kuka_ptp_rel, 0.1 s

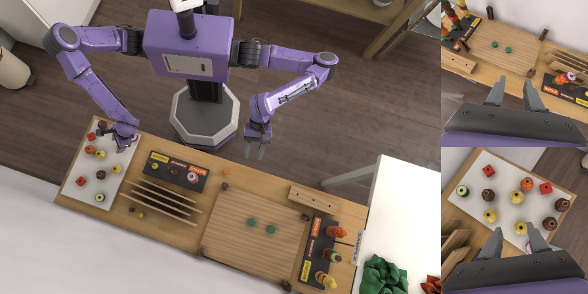R joints 150 29 27 122 -58 -79 -33, 469 -273 113, 23 -44 -87, -87 -50 2, 51. L joints 152 85 53 135 52 92 23, 473 301 249, 67 0 -74, 0 -100 0, 39. Torso joints 699. Base. Camera 701 207 1303, -23 -3 -97, -12 99 0

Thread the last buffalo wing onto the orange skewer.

R: PTP_REL {A1 -0.39, A2 0.43, A3 -2.71, A4 -1.18, A5 -1.78, A6 -0.07, A7 1.51}
L: PTP_REL {A1 -0.05, A2 0.04, A3 -0.04, A4 0.05, A5 -0.07, A6 -0.05, A7 0.05}
